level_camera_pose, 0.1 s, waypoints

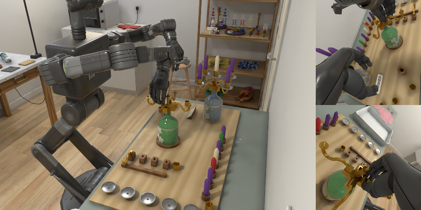R 12 580 1102, -2 100 -2, -27 -3 -96, 6, tips 15 35 124, 21 58 126, 4 54 125, -13 53 122, -27 52 110. L 68 515 1370, 0 100 0, -33 0 94, 47, tips 14 -16 124, 24 -78 125, 6 -77 125, -10 -40 66, -21 -39 60. Base. Camera 1571, -1 48 88, 100 2 0
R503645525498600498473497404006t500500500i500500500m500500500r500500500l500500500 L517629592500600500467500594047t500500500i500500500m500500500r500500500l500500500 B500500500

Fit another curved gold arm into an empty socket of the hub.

R503645525497600498472498404000l499501500 Lr500499498 B500501500
